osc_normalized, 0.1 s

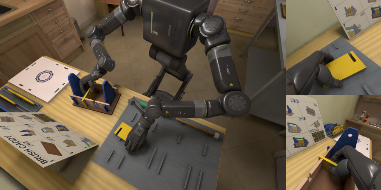R 519 -173 77, 42 16 -89, 56 -82 11, 7, tips 15 33 124, 21 57 126, 4 54 125, -14 51 122, -28 52 110. L 518 193 30, 5 -19 -98, -99 -16 -2, 84, tips 15 1 126, 21 -96 127, 4 -101 125, -13 -101 122, -28 -101 104. Base. Camera 637 382 720, -42 -39 -82, -67 74 -1

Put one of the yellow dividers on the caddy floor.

[-0.010, 0.011, 0.107, 0.000, 0.000, 0.000, 0.73, 0.003, -0.019, 0.000, 0.001, 0.020, 0.001, 0.001, 0.027, 0.000, -0.001, 0.022, 0.000, 0.000, 0.021, 0.000, 0.000, 0.000, 0.000, 0.000, 0.000, 0.000, -0.92, 0.000, 0.000, 0.000, 0.000, 0.000, 0.000, 0.000, 0.000, 0.000, 0.000, 0.000, 0.000, 0.000, 0.000, 0.000, 0.000, 0.000, 0.000]
